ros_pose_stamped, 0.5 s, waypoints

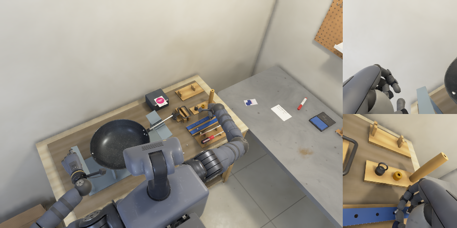R 514 -648 39, 1 0 -100, 86 -51 0, 0, tips 17 36 105, 20 53 107, 6 45 65, -10 42 58, -22 41 53. L 525 198 254, 64 -1 -77, -77 1 -64, 4, tips 18 -33 106, 18 -61 107, 7 -43 74, -10 -40 66, -21 -39 60. Base. Camera -292 187 1478, 52 -34 -78, -54 -84 2
right_pose: {position: {x: 0.5138, y: -0.6477, z: 0.0391}, orientation: {x: 0.870, y: 0.493, z: 0.002, w: 0.001}}
right_gripper: {position: 0.0000}
right_thumb: {thumb_x: 0.0175, thumb_y: 0.0363, thumb_z: 0.1055}
right_index: {index_x: 0.0195, index_y: 0.0528, index_z: 0.1073}
right_middle: {middle_x: 0.0064, middle_y: 0.0448, middle_z: 0.0653}
right_ring: {ring_x: -0.0105, ring_y: 0.0420, ring_z: 0.0582}
right_little: {little_x: -0.0218, little_y: 0.0409, little_z: 0.0528}
left_pose: {position: {x: 0.5248, y: 0.1985, z: 0.2542}, orientation: {x: -0.661, y: 0.669, z: -0.242, w: 0.239}}
left_gripper: {position: 0.0036}
left_thumb: {thumb_x: 0.0178, thumb_y: -0.0334, thumb_z: 0.1062}
left_index: {index_x: 0.0180, index_y: -0.0608, index_z: 0.1074}
left_middle: {middle_x: 0.0066, middle_y: -0.0432, middle_z: 0.0739}
left_ring: {ring_x: -0.0096, ring_y: -0.0403, ring_z: 0.0655}
left_little: {little_x: -0.0214, little_y: -0.0390, little_z: 0.0596}
base: {forward: 0.0000, left: 0.0000, turn_left: 0.000}

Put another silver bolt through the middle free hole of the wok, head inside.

right_pose: {position: {x: 0.5138, y: -0.6477, z: 0.0451}, orientation: {x: 0.870, y: 0.493, z: 0.002, w: 0.001}}
right_thumb: {thumb_x: 0.0175, thumb_y: 0.0393, thumb_z: 0.1045}
right_index: {index_x: 0.0195, index_y: 0.0488, index_z: 0.1053}
right_middle: {middle_x: 0.0064, middle_y: 0.0448, middle_z: 0.0652}
right_ring: {ring_x: -0.0097, ring_y: 0.0415, ring_z: 0.0589}
right_little: {little_x: -0.0213, little_y: 0.0410, little_z: 0.0532}
left_pose: {position: {x: 0.5250, y: 0.1990, z: 0.2546}, orientation: {x: -0.661, y: 0.670, z: -0.242, w: 0.238}}
left_gripper: {position: 0.0038}
left_thumb: {thumb_x: 0.0169, thumb_y: -0.0331, thumb_z: 0.1060}
left_index: {index_x: 0.0177, index_y: -0.0604, index_z: 0.1083}
left_middle: {middle_x: 0.0065, middle_y: -0.0435, middle_z: 0.0742}
left_ring: {ring_x: -0.0096, ring_y: -0.0405, ring_z: 0.0648}
left_little: {little_x: -0.0211, little_y: -0.0389, little_z: 0.0600}
base: {forward: 0.0000, left: 0.0000, turn_left: 0.001}
